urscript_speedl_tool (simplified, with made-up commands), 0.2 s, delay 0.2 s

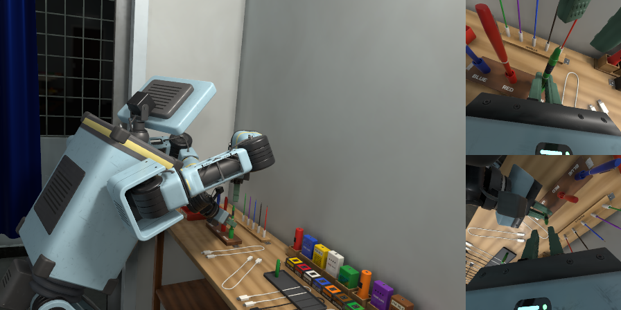R 56 488 1515, 0 100 0, 9 0 100, 20. L 51 600 1525, 65 57 51, 61 1 -79, 9. Base. Camera 678, 2 21 98, 100 -9 0

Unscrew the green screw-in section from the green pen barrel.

right: speedl(in_tool([0.000, 0.002, 0.116, 0.02, 0.02, 1.26]), a=5)
right: rq_move(210)
left: speedl(in_tool([0.000, 0.000, 0.000, 0.00, 0.00, 0.00]), a=5)
left: rq_move(255)
set_base([0.000, 0.000, 0.00])
